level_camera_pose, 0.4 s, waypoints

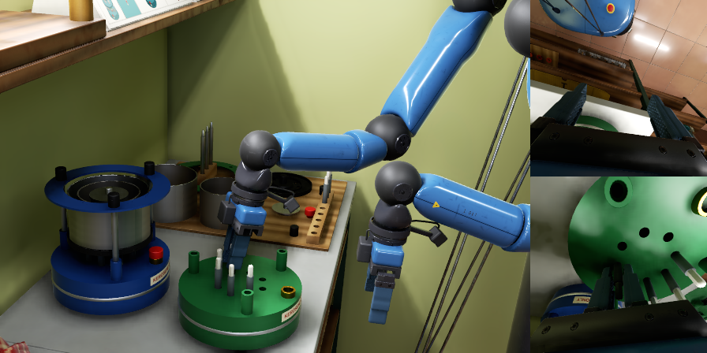R -33 616 1143, -19 98 -8, 38 0 -93, 19. L 225 619 1022, -6 100 0, -8 0 -100, 94. Base. Camera 719, 2 36 93, 100 -5 0
R492654536481598492538500407019 L556655505494600500492500400094 B500500500

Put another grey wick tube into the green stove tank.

R492638537480598493536500407019
